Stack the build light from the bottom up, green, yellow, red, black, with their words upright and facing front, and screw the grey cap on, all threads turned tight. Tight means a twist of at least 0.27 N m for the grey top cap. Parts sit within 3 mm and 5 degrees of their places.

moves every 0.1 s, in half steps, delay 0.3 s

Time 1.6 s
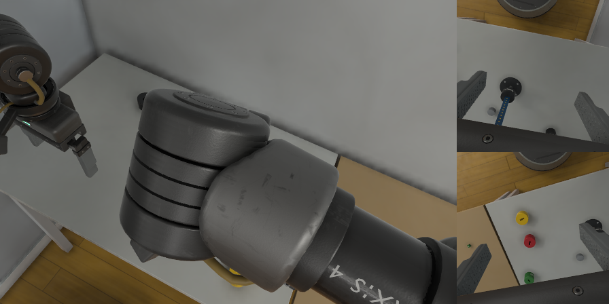C554 R502610292500600500413500548110e548543248 L440623330500600500412500548110e379544348

hold
B505500500
B517500500
B532500500
B546500499
B553500499
B555500499
B549500499
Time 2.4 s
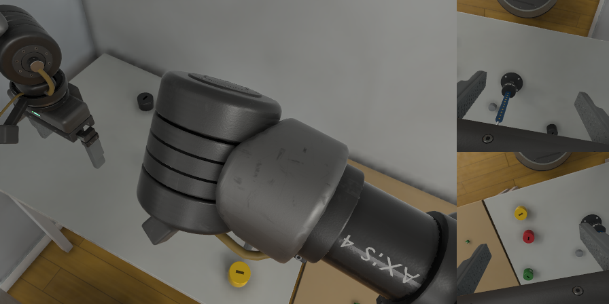C554 R506609298500600501413500548110e551543254 L443623337500600501413500548110e382544354

B538500499
B524500500
hold
hold
hold
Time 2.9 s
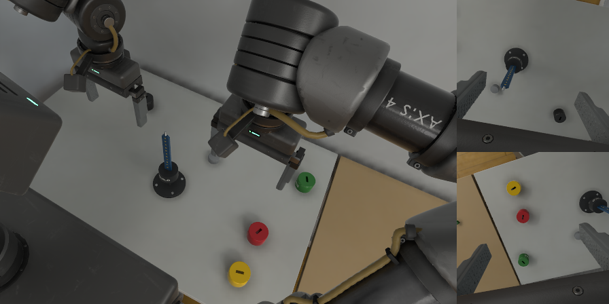C554 R519610322500600500413500549110e564543276 L457624361500600500413500549110e395544377

hold
hold
hold
hold
hold
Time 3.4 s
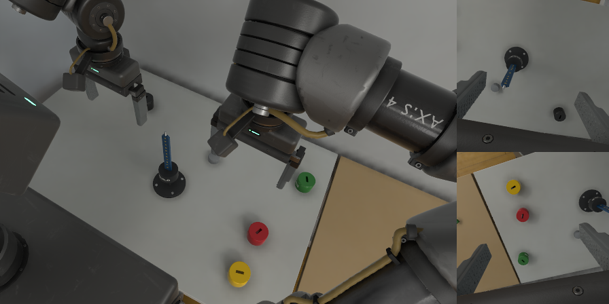C554 R519610321500600500413500549110e565543278 L457623360500600500413500549110e396544378

hold
hold
hold
R512514508498508501474e504502499
R526532512493520504500e509506496
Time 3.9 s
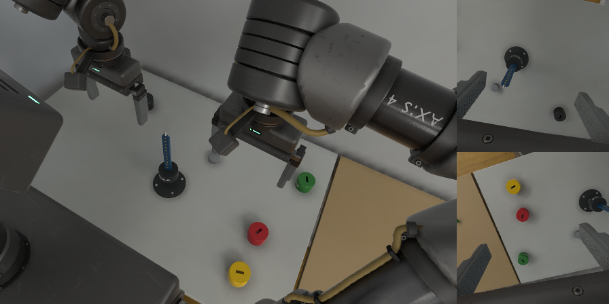C554 R519610322500600500413500549110e565543278 L457623361500600500413500549110e396544378

R544554521487538509500e518514497
R560572530484554512500e523522498
R573586537485564516500e532534503
R577594543486568521500e549556510
R579598543487570523500
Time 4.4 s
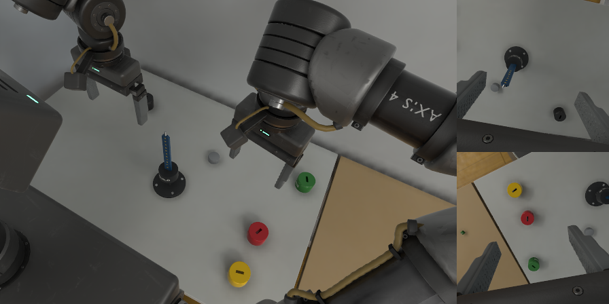C554 R525617325495600494423500564084e566545278 L457623361500600500413500549110e396544378

R580598546489572524500
R578598547493570525500
R577598549495570526500
R579596550499570525500
R579594552503570526500
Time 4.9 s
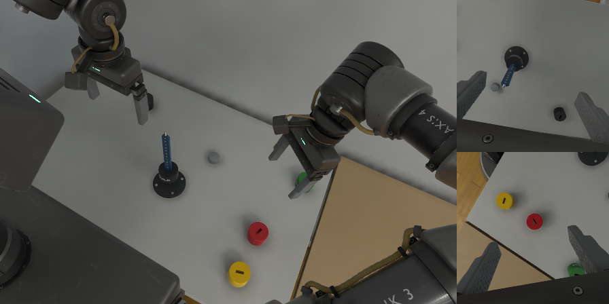C554 R544640336472596491471500596084e579560280 L457623361500600500413500549110e396544378

R580594554507572525500
R583596557509572526500
R585596558512572524500
R587596558514572523500
R587594558517570520500
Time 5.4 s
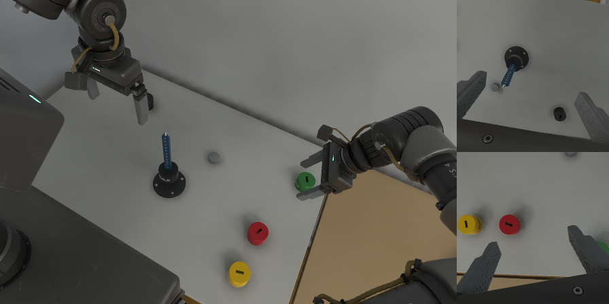C554 R563664348453587515530500595084e593586276 L457623361500600500413500549110e396544378

R585596558520568518500
R569594555517556513500
R550594550514542508500
R523576542510522503500
R504556530
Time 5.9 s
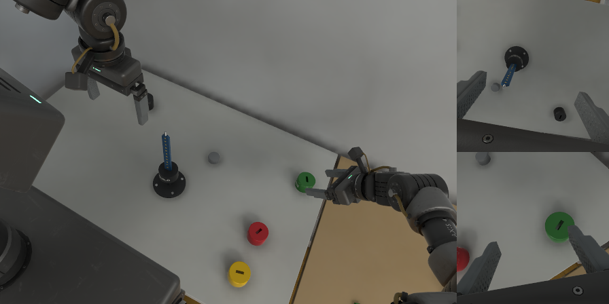C554 R584689362457574551578501563084e599611268 L457623361500600500413500549110e396544378

R497528518
hold
hold
hold
hold
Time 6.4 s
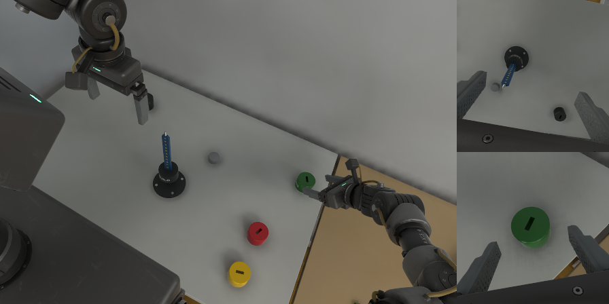C554 R589703370463571560585500552084e597625272 L457623361500600500413500549110e396544378

R490512512
R483524522
R477536531500502500500
R479538531500502500487
R480532527
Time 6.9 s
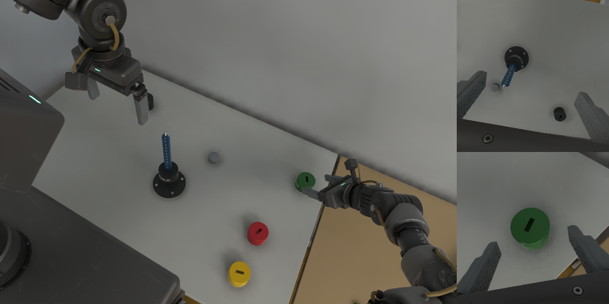C554 R587706371463571560585500552084e596626274 L457623361500600500413500549110e396544378

R486522521
R493512510
hold
hold
hold
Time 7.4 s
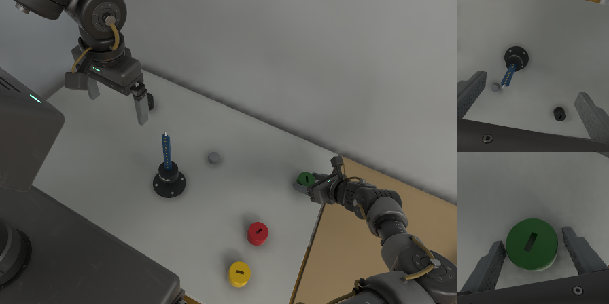C554 R583712377464571561586500551071e594631280 L457623361500600500413500549110e396544378

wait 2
R500500500500500500460
R500500500500500500460
R500500500500500500460
R500500500500500500460
R500500500500500500460
R500500500500500500490
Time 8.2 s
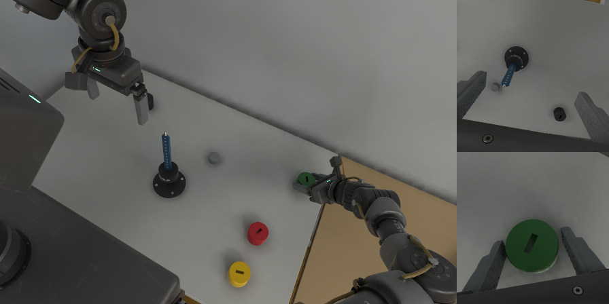C554 R583713377464571561586500551061e593631281 L457623361500600500413500549110e396544378

R500490500500500500490
R498474499500500500490
R492446500
R480420498500496500500
R457402498500490500500
R432398497500480500500
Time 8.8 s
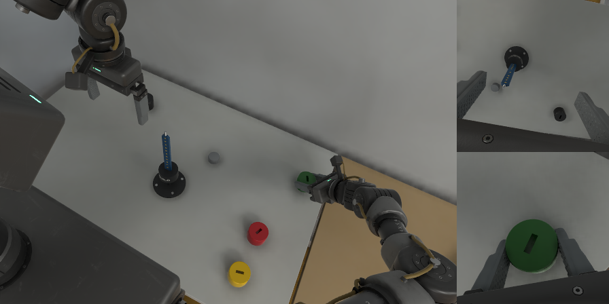C554 R583711377464571561586500551054e594630280 L457623361500600500413500549110e396544378

R409404497500472500500
R395416495499464502500e498444520
R385426494499460502500
R383428496500460500500
R381430495500460500500
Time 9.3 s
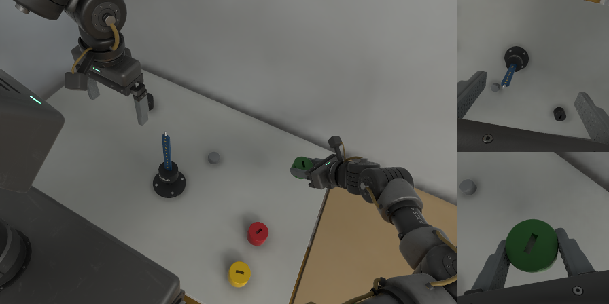C554 R569687377456571555578499563054e596615278 L457623361500600500413500549110e396544378

R381430493500458500500
R382432491499458502500
R384430492499460502500
R385430494500460500500
R386430492500460500500
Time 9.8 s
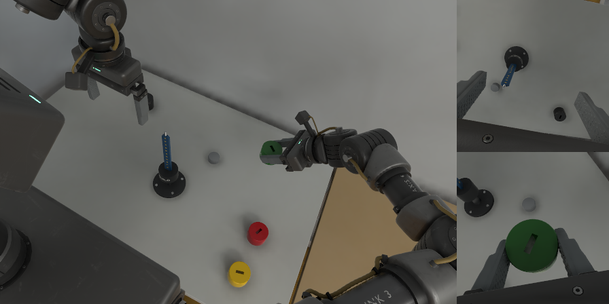C554 R543671375441571539555500583054e593606286 L457623361500600500413500549110e396544378

R386432492500460500500
R384430492499460502500
R384438492500460500500
R379452493500462500500
R379474493500466500500
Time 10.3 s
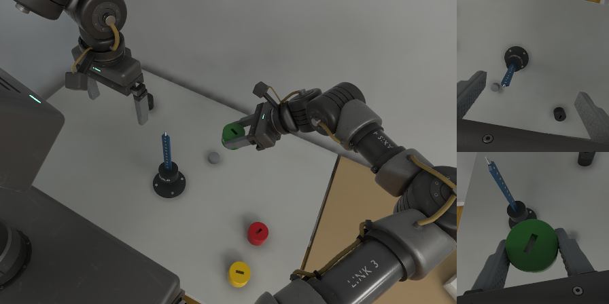C554 R514654373431571517524500597054e584595300 L457623361500600500413500549110e396544378

R383494494499472502500e430486563
R404508495499482502500e444500551
R430514497500490500500
R461512497
R484506499
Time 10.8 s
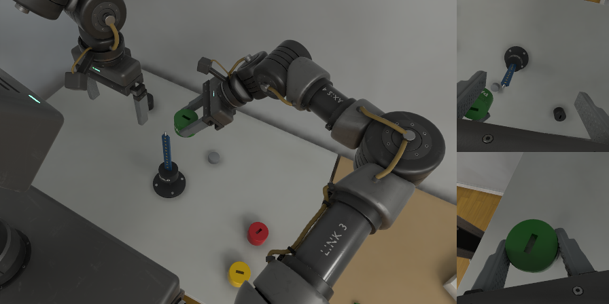C554 R485645372430571495493500600054e567588317 L457623361500600500413500549110e396544378

hold
hold
hold
hold
R501504498
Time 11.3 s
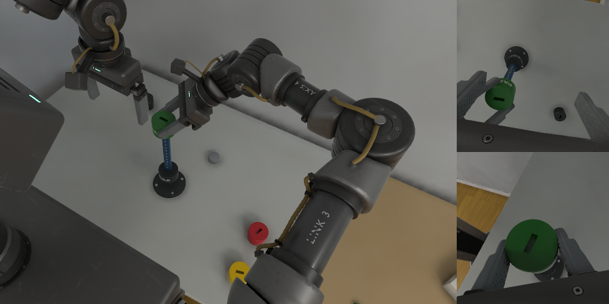C554 R475647371430571492489500599054e561589322 L457623361500600500413500549110e396544378

R501508498
R501512498
R502512501
R500512500
R500512500
R498510499
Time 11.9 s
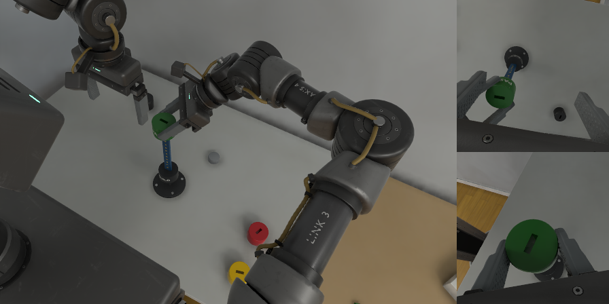C554 R475649371430571492489500599054e562590323 L457623361500600500413500549110e396544378

R500512500
R500512500
R501512498
R501510498
R501510498
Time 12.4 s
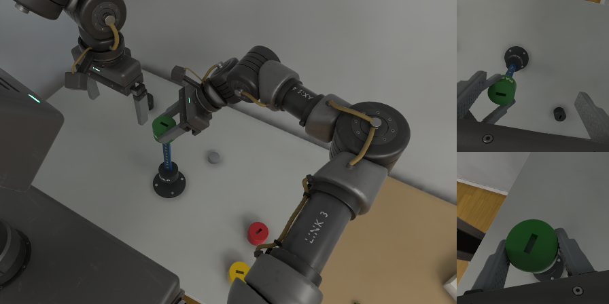C554 R475652371430571492489500599054e562592323 L457623361500600500413500549110e396544378

R500508500
hold
hold
hold
R500514500
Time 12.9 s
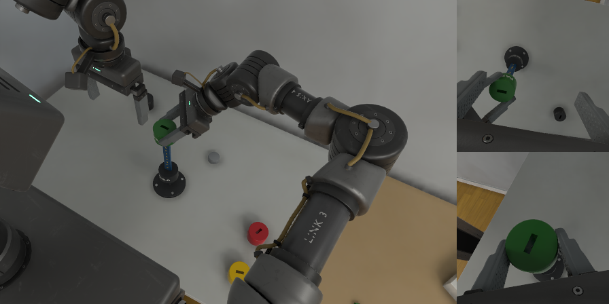C554 R475654371430571492489500599055e562593323 L457623361500600500413500549110e396544378

R500534500
R501560498
R500574500
R500588500
R499592498
R498592499
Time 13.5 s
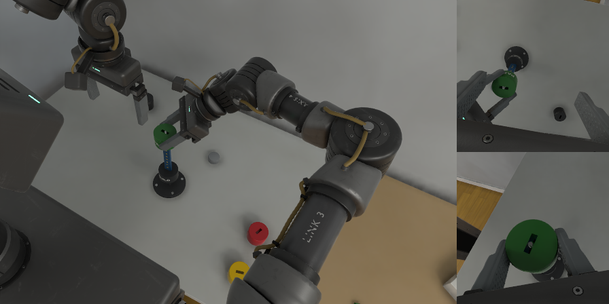C554 R475662371430571492489500599055e562599325 L457623361500600500413500549110e396544378

R498586499
R499572498500498500500
R499556498
R498536499
R498522499502500501530
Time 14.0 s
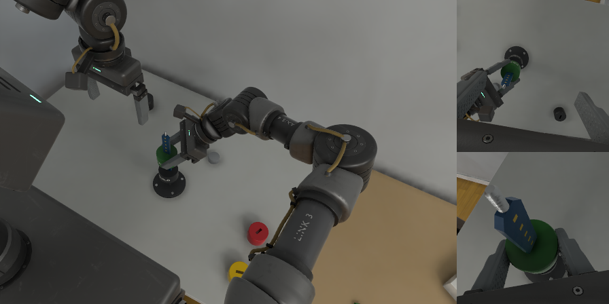C554 R475682371430571492489500599055e560610327 L457623361500600500413500549110e396544378

hold
R498504499
hold
hold
hold
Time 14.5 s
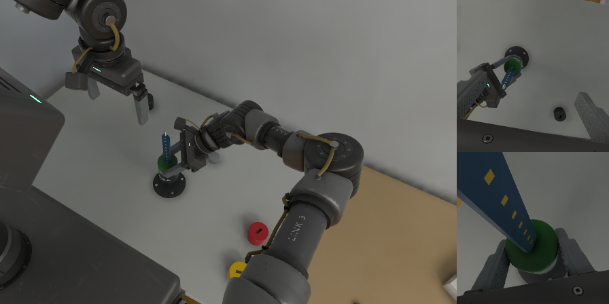C554 R475691371429570492488500599056e559616328 L457623361500600500413500549110e396544378

R502498499
hold
hold
hold
R514486502 L511512491498494501474
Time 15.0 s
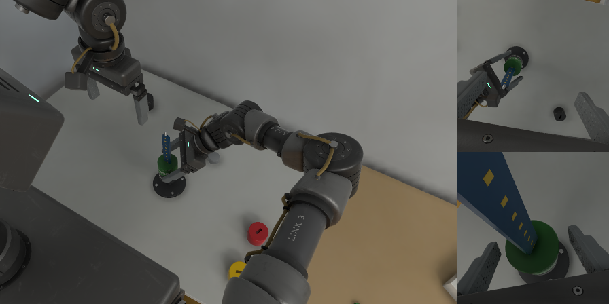C554 R475691371429570492488500599085e559616328 L457623361500600500413500549110e396544378

R530470504 L527530479495488503500
R555450505 L550552462490478505500
R574438503 L566568450486470506500
R595434494 L579582442482464505500
R610438486498500499500 L585590435480462505500
R617450475 L586592433480460503500
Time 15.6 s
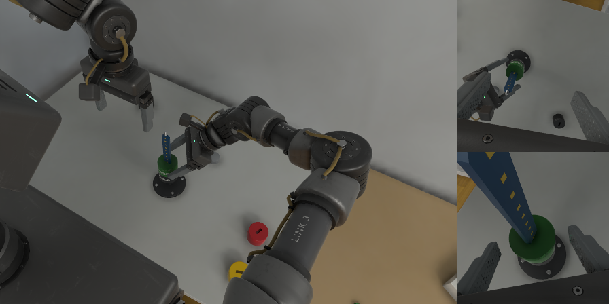C554 R480686372430571492488500599085e562612326 L462629357498600497409500542093e404547380

R623456471 L588592434479460502500e598584514
R624460467 L588592434479460500500
R621460468 L590590434480460498500
R615464470 L590590434480460498500
R601468473 L589590436478460496500
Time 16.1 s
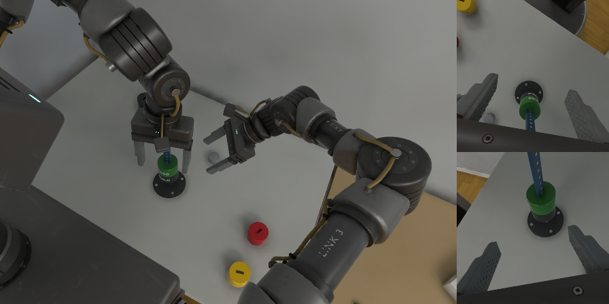C554 R507672368430571492488500599085e575600313 L482650342497598480401499511084e430565385

R581474479 L591592437479460494500
R556482487 L591592437481460493500
R529490494 L590592439482460491500
L588592440482462491500
L576594447486468492500
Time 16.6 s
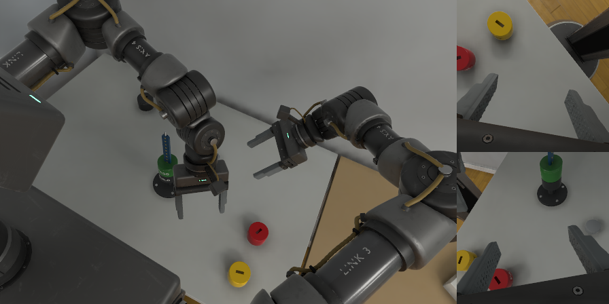C554 R534664361430570492488500599085e582591301 L504673325508593463403499477084e449590385

L561594455491476493500
L540580468495486495500
L522560481
L509534492
R498500499
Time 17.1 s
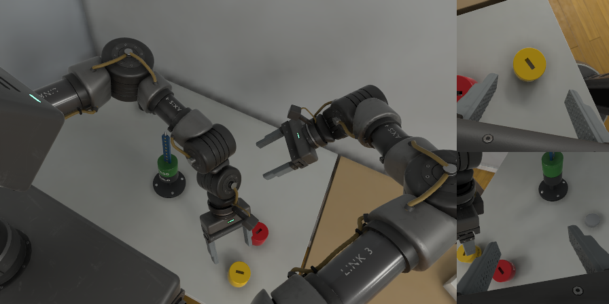C554 R538662360430571491488500599085e582589300 L525698310525586456414499450084e462620377

hold
hold
hold
L504512495
L508526486
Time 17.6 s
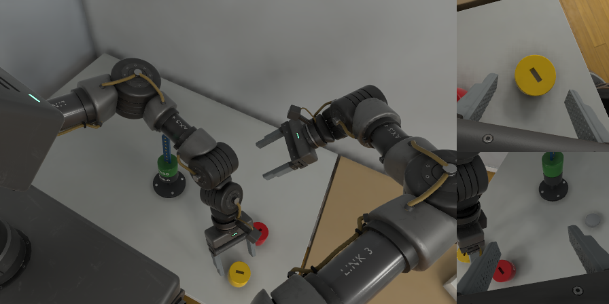C554 R538662360430571491488500599085e583589300 L527704308527586456414500448084e462623375

L510538478
L510540478500500500487
L508536479
L506526485
L502514492
hold
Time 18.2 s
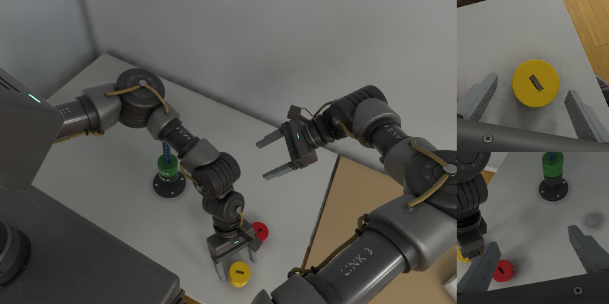C554 R538662360430571491488500599085e583589300 L529710305526586456414500449084e465628372

hold
hold
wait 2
L500500500500500500460
L500500500500500500460
L500500500500500500460
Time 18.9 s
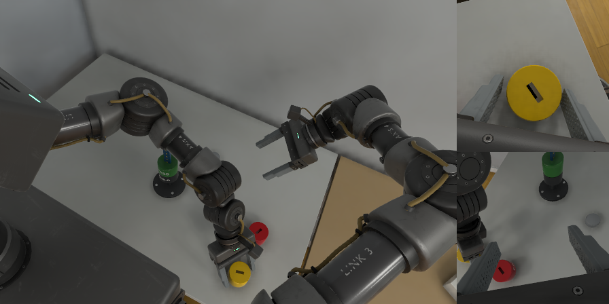C554 R538662360430571491488500599085e583589300 L529714303526586456414500449071e466631370

L500500500500500500460
L500500500500500500490
L500500500500500500490
L500490500500500500490
L498472499
L495442505
L487414515
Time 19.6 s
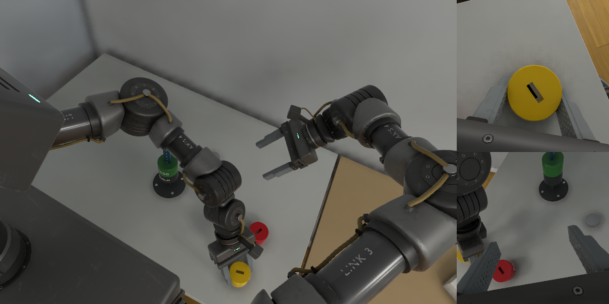C554 R538662360430571491488500599085e583589300 L530714303526586456414500449055e466631370

L477396529
L464390546
L453392562500500500500
L447402570
L447416570500492500500e430434555
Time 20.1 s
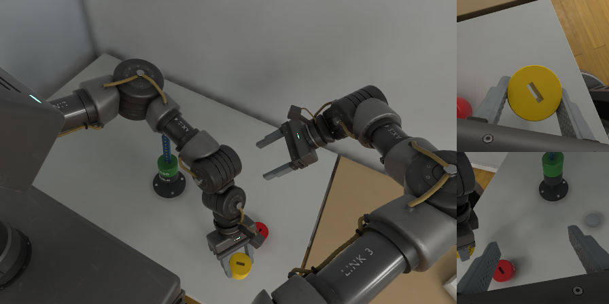C554 R538662360430571491488500599085e583589300 L527699306527586456414500448055e463620375

L454432560499480502500e435446546
L465448550499462502500e441460537
L475456543500444500500e453466526
L480460540500432500500
L480462540500426500500
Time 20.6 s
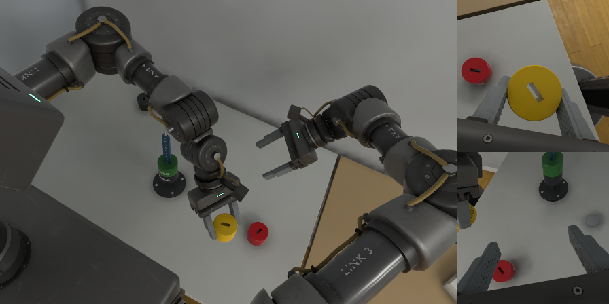C554 R538662360430571491488500599085e583589300 L515676321530586458418501443055e448603389

L478464541500426500500
L477462543500426500500
L477462543500426500500
L476462541500424500500
L473462542500422500500e521408448
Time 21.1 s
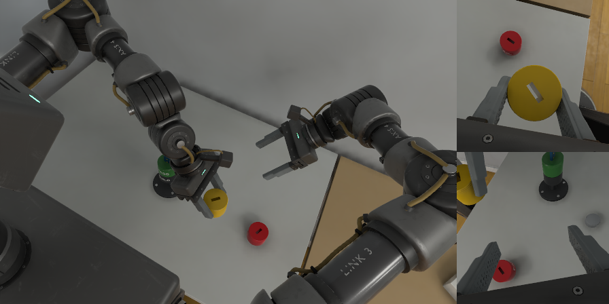C554 R538662360430571491488500599085e583589300 L509665333549586483466500406055e439590392

L471462542500424500500e521406440
L471462542499424502500e519396426
L469462541499424502500e515396417
L467464543499424502500e509400411
L465466544500424500500e504414414
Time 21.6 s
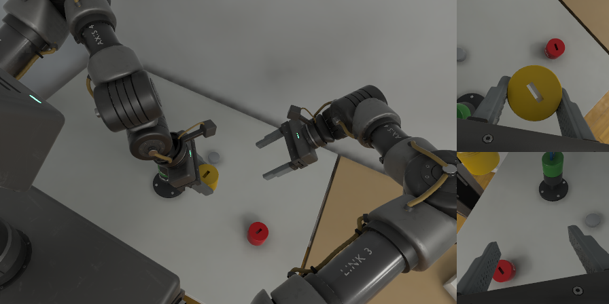C554 R538663360430571491488500599085e582589300 L503657343551585512523500403055e442573383

L465468544500424500500e503438430
L460472545500424500500e501450438
L458480546500424500500e501460444
L457486548500424500500e504474457
L458494544500424500500e510490474
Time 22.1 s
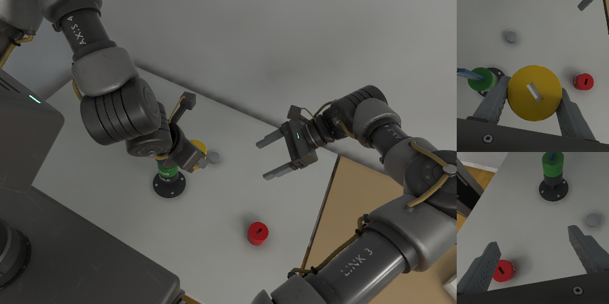C554 R538662360430571491488500599085e582589300 L494647354530586542581500441055e444549361

L459498540500426500500e512492472
L460504538500430500500e512496479
L463506535500438500500
L466510532499454502500
L473512530499474502500
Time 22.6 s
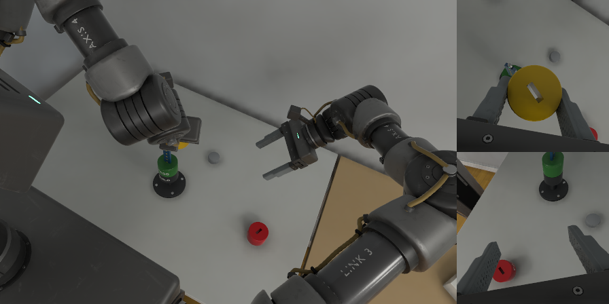C554 R538662360430571491488500599085e583589300 L485645365502586551600500496055e445545355

L481510524500490500500
hold
hold
hold
hold
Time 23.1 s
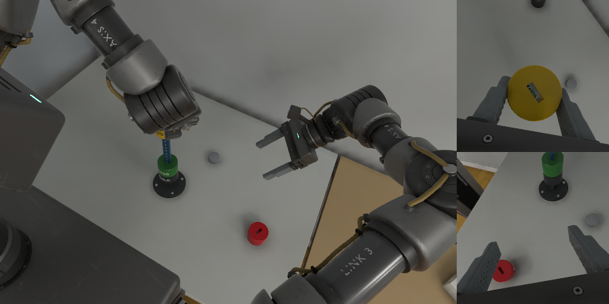C554 R538663360430571491488500599085e583589300 L477648373484586549595500530055e446548357

L500500500
L498504501
L498508499
L501510498
L501512498
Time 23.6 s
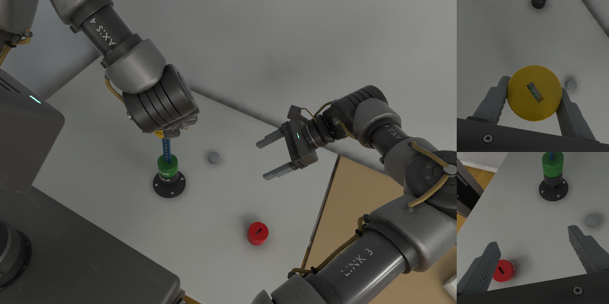C554 R538662360430571491488500599085e583589300 L477648373484586549595500530055e446548357

L500512500
L500512500
L500510500
L500510500
L498510499
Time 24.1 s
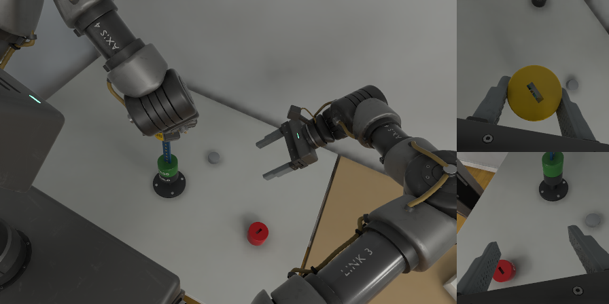C554 R538662360430571491488500599085e583589300 L477650372484586549595500530055e447549358

L498512499
L500512500
L500512500
L500510500
L498510499
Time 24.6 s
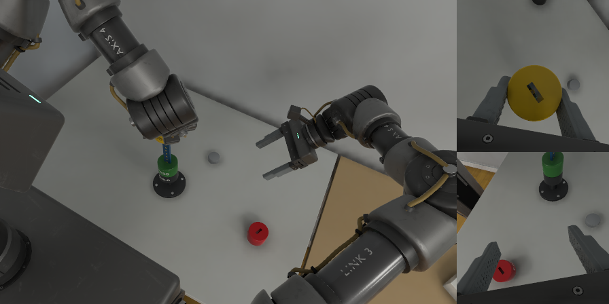C554 R538662360430571491488500599085e583589300 L477653372484586549595500530055e448551359

hold
hold
L500500500
hold
hold
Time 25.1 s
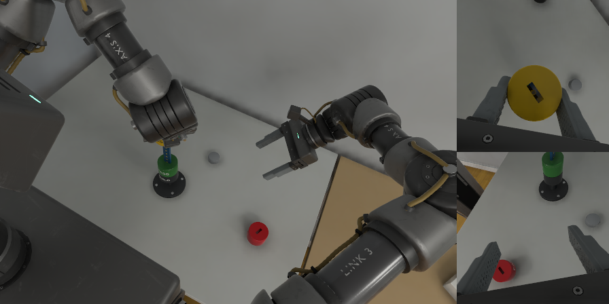C554 R538662360430571491488500599085e583589300 L477656373484586549595500530055e450553360

L501514498
L501534498
L500558500e532538505
L500574500
L500582500
L500580500
L498570499
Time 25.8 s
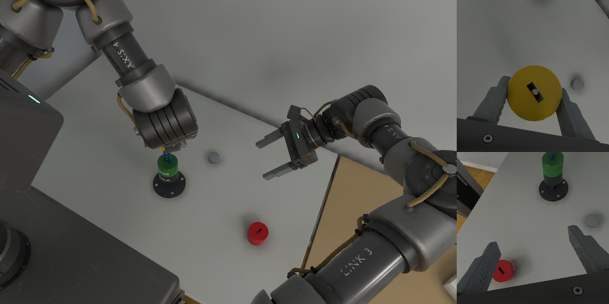C554 R538662360430571491488500599085e583589300 L477662373484586549595500530055e453557361

L499552498e521552514
L501534498e512544516
L500522500500500500530e506534516
L500510500e501518511
hold
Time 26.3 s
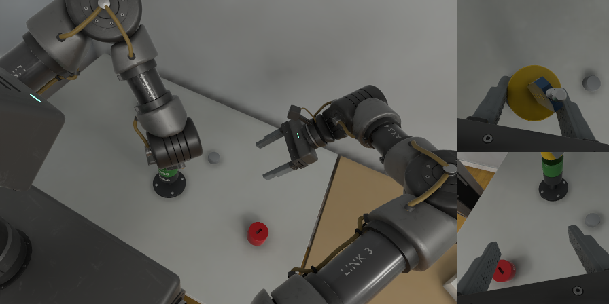C554 R538663360430571491488500599085e583589300 L477680373484586549595500530055e461572364

hold
hold
hold
R500506494501508498500 L502484492
R502514486502518494500 L505462483
R504524478501534488500 L507428475
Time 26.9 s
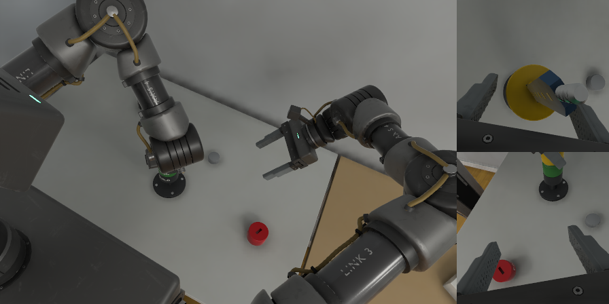C554 R538662360430571491488500599085e583589300 L477683372484586549595500530085e462576366

R506528473499550483500 L508400473e472418467
R507534469498562479500e546520413 L502378484e454388451
R506538464496566478500 L494372498e438386455
R508542459492566477500 L478380527500508500500e413402485
R509546453490568478500 L457398554500518500500e393422519
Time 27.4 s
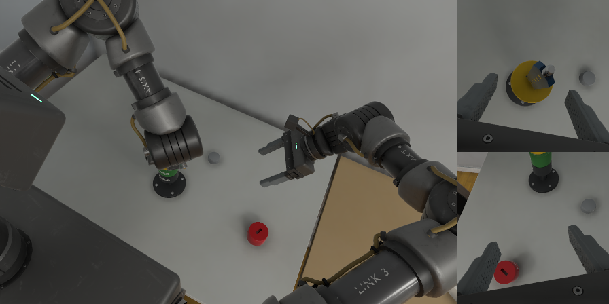C554 R538667357435576506509500600085e590593289 L479670369484586549595500530085e459566362

R512550451487568480500 L438430584500534500500e375446552
R512550451485568481500 L427462602500548500500e360470574
R510550449482566484500 L424492607498558499500e348498594
R510550449481566486500 L422508607498562499500e331530610
R509554453481566488500 L422524605500564500500e318562612
